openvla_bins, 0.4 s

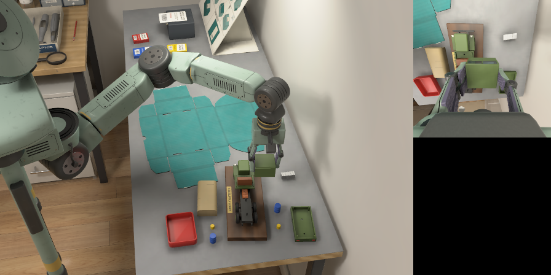R 164 70 1421, 1 72 69, 100 -1 0, 57. Base. Camera 1183, -2 -72 -69

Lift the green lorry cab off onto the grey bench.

189 156 148 127 128 129 110 128 128 128
